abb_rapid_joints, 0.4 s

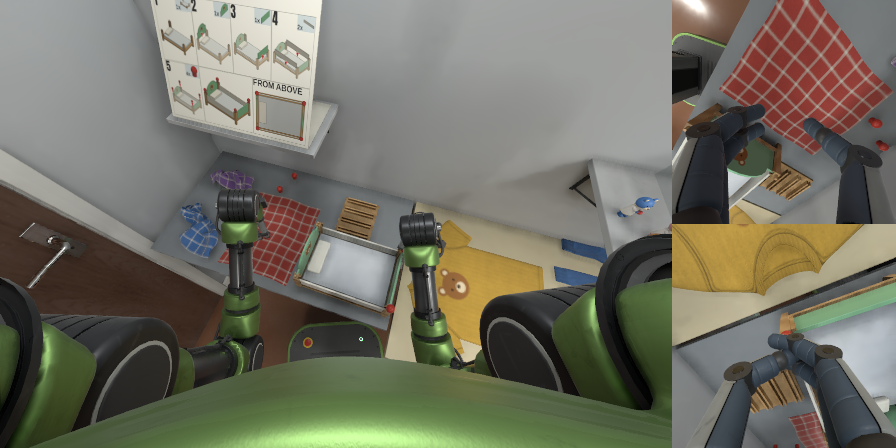R joints -4 -16 134 -25 -86 -144, 387 -245 132, 0 1 -100, -80 61 0, 0, tips 0 12 134, 12 -8 140, -12 -6 139. L joints -5 -3 130 -11 -88 -166, 462 208 171, 0 0 -100, 98 21 0, 42, tips 0 30 145, 12 -29 147, -12 -29 147. Torso joints 617. Base. Camera 94 -3 844, 47 -3 -88, -6 -100 0
T_ROB_R: MoveAbsJ [-3.9,-16.2,134.2,-24.8,-86.1,-144.2], vmax, fine, tool0;
T_ROB_R: g_MoveTo 0.0;
T_ROB_R: Set_thumb [0.0,12.4,134.0];
T_ROB_R: Set_index [11.5,-7.7,139.9];
T_ROB_R: Set_middle [-11.5,-6.1,139.0];
T_ROB_L: MoveAbsJ [-5.1,-3.2,129.5,-11.1,-87.8,-165.9], vmax, fine, tool0;
T_ROB_L: g_MoveTo 41.8;
T_ROB_L: Set_thumb [0.0,30.2,145.2];
T_ROB_L: Set_index [11.5,-28.7,146.6];
T_ROB_L: Set_middle [-11.5,-28.8,146.6];
Set_torso [616.9];
Set_base [0.0,0.0,0.0];

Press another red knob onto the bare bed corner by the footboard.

T_ROB_R: MoveAbsJ [-4.3,-15.8,135.6,-25.2,-88.0,-144.8], vmax, fine, tool0;
T_ROB_R: g_MoveTo 0.4;
T_ROB_R: Set_thumb [0.0,24.8,124.8];
T_ROB_R: Set_index [11.5,-22.2,131.0];
T_ROB_R: Set_middle [-11.5,-18.2,132.1];
T_ROB_L: MoveAbsJ [-5.1,-3.2,129.6,-11.1,-87.9,-166.0], vmax, fine, tool0;
T_ROB_L: g_MoveTo 41.9;
T_ROB_L: Set_index [11.5,-28.9,146.6];
T_ROB_L: Set_middle [-11.5,-28.9,146.5];
